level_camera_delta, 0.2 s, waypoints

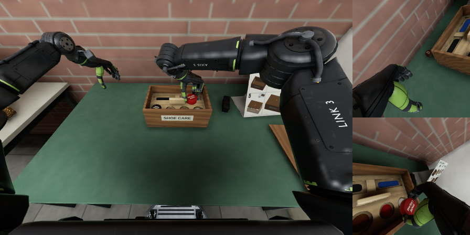R 70 349 436, 11 99 -11, 77 -2 64, 43, tips 15 16 124, 24 73 125, 6 76 125, -10 43 56, -22 42 51. L -329 329 527, 0 100 0, -42 0 -91, 75, tips 15 -2 125, 21 -92 125, 4 -92 125, -13 -92 122, -27 -92 108. Base. Head 0 49. Camera 528, 0 75 66, 100 0 0

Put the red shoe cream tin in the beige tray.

R478507505500501500486t501518497i499491498m500492498r500500500l500500500 L501499500500500500501t500500500i500500500m500500500r500500500l500498500 B500500500 E499500
